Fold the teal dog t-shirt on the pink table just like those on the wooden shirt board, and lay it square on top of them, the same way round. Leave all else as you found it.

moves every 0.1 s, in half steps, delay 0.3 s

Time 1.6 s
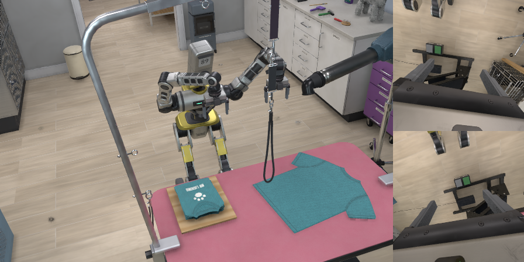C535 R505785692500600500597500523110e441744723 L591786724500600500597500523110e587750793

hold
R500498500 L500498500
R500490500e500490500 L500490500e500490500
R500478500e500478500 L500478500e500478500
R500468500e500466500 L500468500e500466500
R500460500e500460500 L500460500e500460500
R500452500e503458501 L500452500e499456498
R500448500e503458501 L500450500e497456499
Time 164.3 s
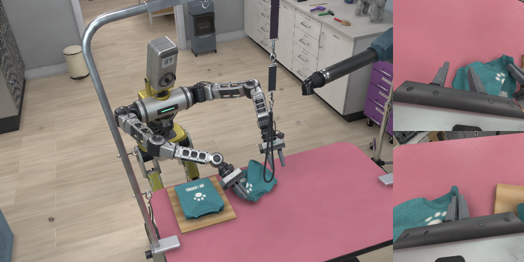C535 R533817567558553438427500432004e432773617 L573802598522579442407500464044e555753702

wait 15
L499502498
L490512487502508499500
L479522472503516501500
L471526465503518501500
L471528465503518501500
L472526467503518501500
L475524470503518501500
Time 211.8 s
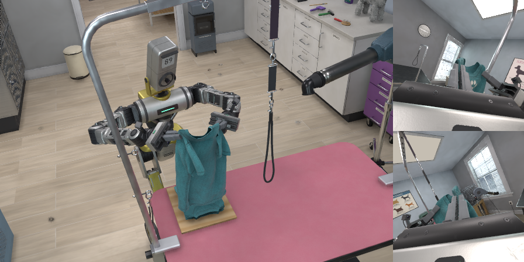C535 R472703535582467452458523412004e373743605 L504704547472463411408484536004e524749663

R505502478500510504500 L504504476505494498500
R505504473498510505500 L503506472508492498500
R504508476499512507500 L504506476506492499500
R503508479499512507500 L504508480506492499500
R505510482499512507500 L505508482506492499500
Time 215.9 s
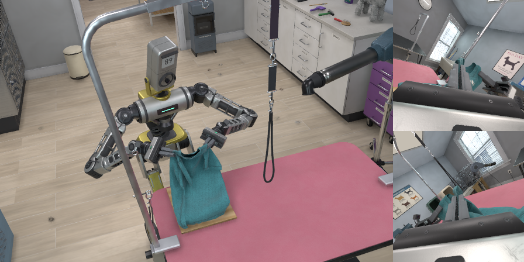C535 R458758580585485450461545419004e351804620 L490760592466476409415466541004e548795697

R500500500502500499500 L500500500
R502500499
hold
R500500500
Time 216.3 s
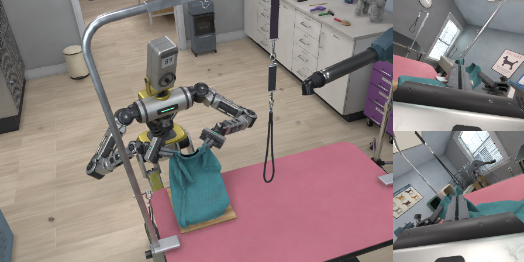C535 R457761584586486451462546420004e351810625 L489763595465476409416465542004e548798701

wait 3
R501498497 L501498497
R504482485497500499500 L504482485
R508464470496500500500 L506464471499500498500
R510454460496502500500 L509454461497498497500
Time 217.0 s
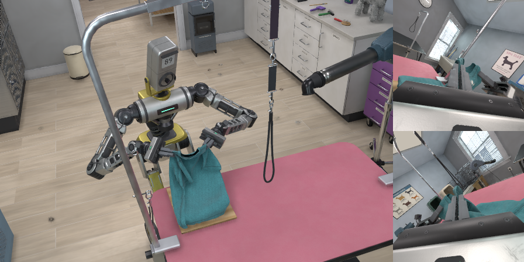C535 R457761584586486450462547420004e351810624 L489763596465476409416465542004e548798701

R509452456496502500500 L511452457497498497500
R511450456496502500500 L511450456497498497500
R511448456496502500500e517458466 L512448455
R512448453496502500500 L512448453497498499500
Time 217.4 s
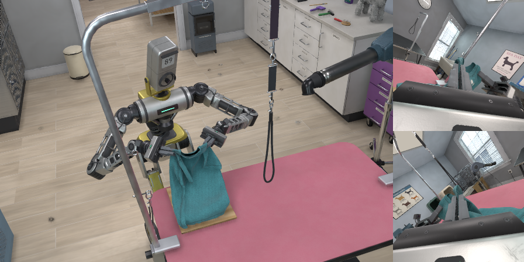C535 R458755578585484450461545419004e354806619 L491757590465475410415466542004e549793696

R513448450496502500500 L513448450497496497500
R515446447494504501500 L514446445498496496500
R517444442490506502500 L517446442498496496500
R520442438490506502500 L521442440498494496500
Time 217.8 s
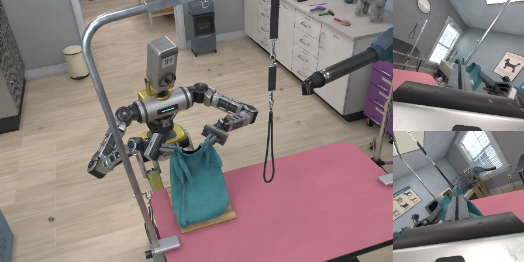C535 R460744569585483450460542419004e359797612 L493746580466474410415468541004e548783688

R521442435490508502500 L522442437498494496500
R519442441490508502500e540448477 L522440442498494496500
R518440448492508502500e536446482 L520440447498494496500
R513432457494506501500e536442483 L515434456498494496500
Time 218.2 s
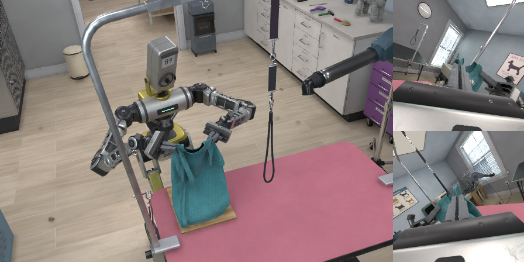C535 R464732556583481448457536418004e366788606 L496734568468473409412472539004e544771679

R511430462495504502500 L511430462500494496500
R509426467 L509428467501494497500
R508428470496504500500 L509426472501494497500
R508440479 L508440479501494497500
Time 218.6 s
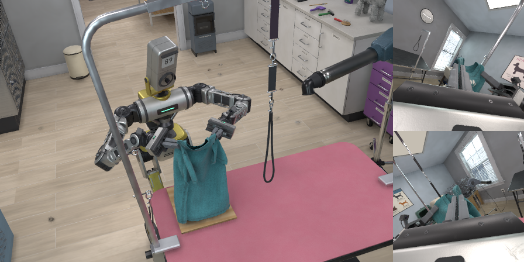C535 R468719545581479445452531418004e375776601 L500721556471473408410475536004e537757672

R505456487498502501500 L508454488501494497500
R503472501 L504474500502498499500
R500486513502500499500 L502486514503500501500
R497494528504500498500 L497494528505502502500
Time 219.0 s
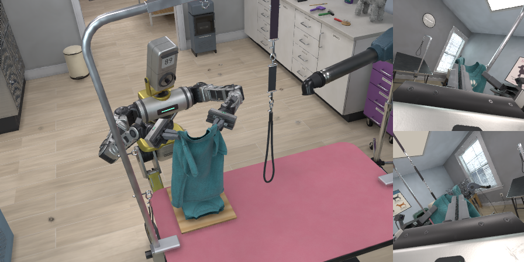C535 R470705538580478444450528418004e382765600 L502706550474474407408477532004e528740670

R494496540504500500500 L496494539505502502500
R493494552504500500500 L493494552503504501500
R492494559504498500500 L493498558503504501500
R492496565504498500500 L491496563503504503500
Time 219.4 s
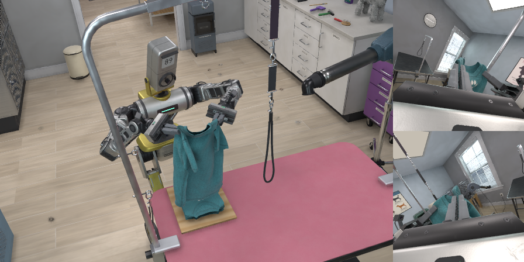C535 R470701541580479444450529418004e383763600 L503702552475476406408476531004e528734673

R490496569506498499500 L490496566
R490498570 L490498569504502500500
R492500570504500500500 L492498565505504502500
R494500564504500500500 L492498561
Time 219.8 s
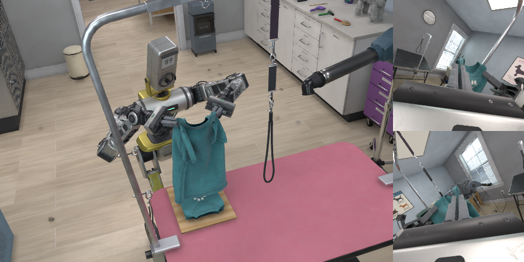C535 R469699553580481443451532419004e379764600 L501701564473478406409473533004e536731683

R496498559507498501500e492488502 L495500557503504503500
R498498554 L499500551504502500500
R500500553504500500500 L500500548504502500500e512490545
R503502549504502498500 L503502545504502500500
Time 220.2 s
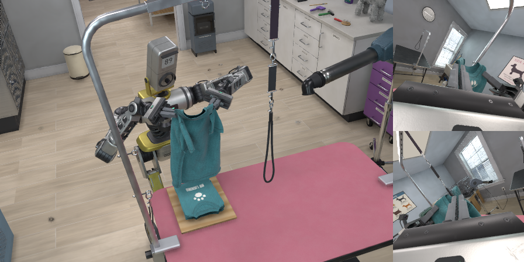C535 R467699568580482443451535420004e377765600 L499701578471480406410471533004e542728695

R507502549504502498500 L507504543504502498500
R507502549504502500500 L507502545504502498500
R507504549 L509502544504502500500
R509504549504502500500 L511502543504502500500
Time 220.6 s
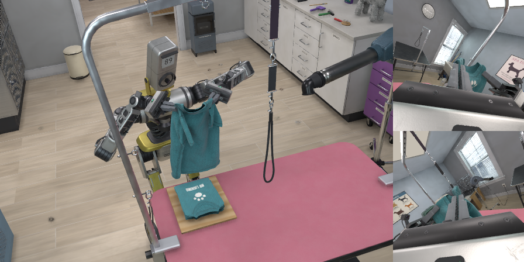C535 R466699579580484442451538422004e377763601 L500701589470483406411470534004e545726705

R511504543 L511504539
R508502527 L507504525502502499500
hold
hold
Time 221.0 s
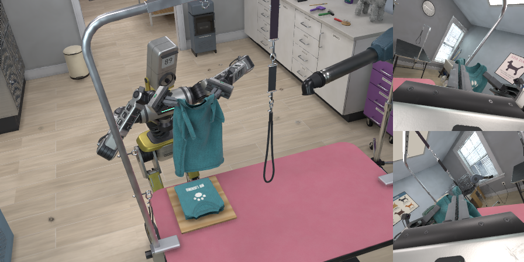C535 R468700589579485441450541423004e381761600 L502701598469485406411469534004e545724716

hold
hold
hold
hold
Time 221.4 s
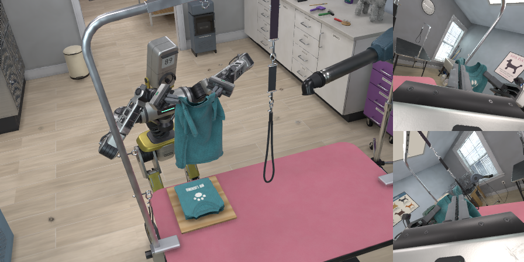C535 R469700593579486440450541424004e382760600 L503702601468486406411469535004e545723719

hold
hold
hold
hold
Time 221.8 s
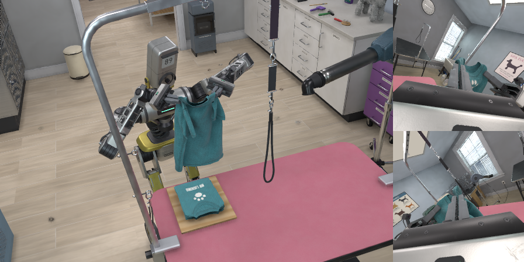C535 R469700593579486440450541424004e382760600 L503702601468486406411469535004e545723719

hold
hold
hold
hold
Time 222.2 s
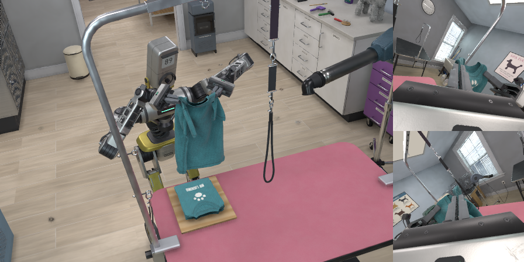C535 R469700593579486440450541424004e382760600 L503702601468486406411469535004e545723719

hold
hold
hold
hold
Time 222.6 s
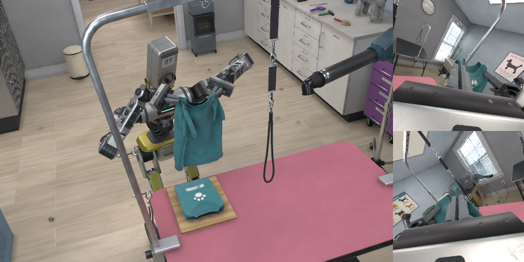C535 R469700593579486440450541424004e382760600 L503702601468486406411469535004e545723719

hold
hold
hold
hold
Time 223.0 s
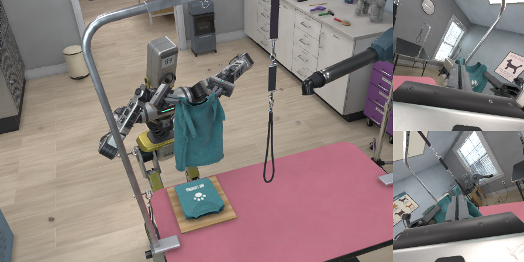C535 R469700593579486440450541424004e382760600 L503702601468486406411469535004e545723719

hold
hold
hold
hold
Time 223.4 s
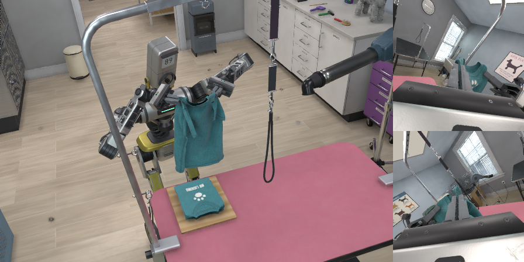C535 R469700593579486440450541424004e382760600 L503702601468486406411469535004e545723719

hold
hold
hold
hold
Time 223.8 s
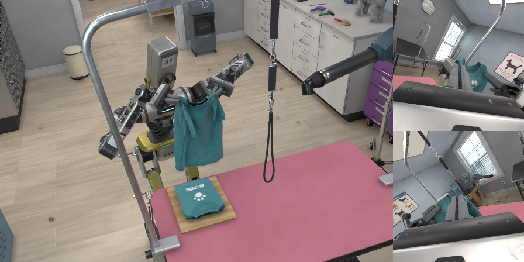C535 R469700593579486440450541424004e382760600 L503702601468486406411469535004e545723719

hold
hold
hold
hold
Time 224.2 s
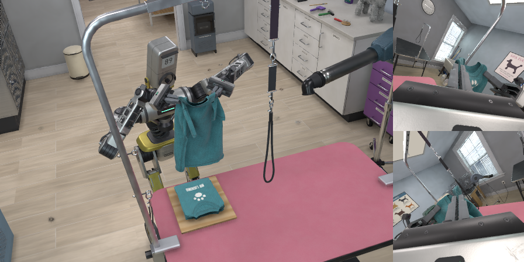C535 R469700593579486440450541424004e382760600 L503702601468486406411469535004e545723719

hold
B500500497
B500500492
B499500486
R498500501 B498500480
B498500473
R498500501502502499500 B498500467
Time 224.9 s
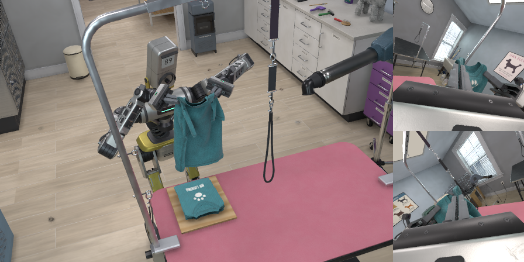C535 R467700592578486439449541425004e381760601 L501702600467486407412469536004e545723718

L497500499 B498500462
B498500457
R497500499 B497500451
R497500499 L499500498 B497500446
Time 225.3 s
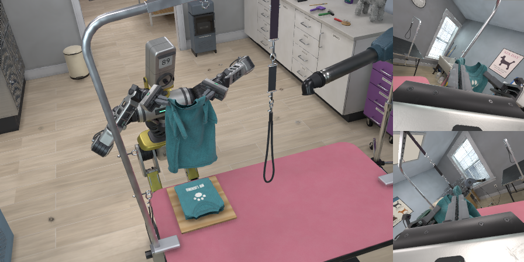C535 R457700590572486432442542430004e373760605 L491702595459486410415469543004e545723710

B497500441
B496500437
B496501432
B496501429
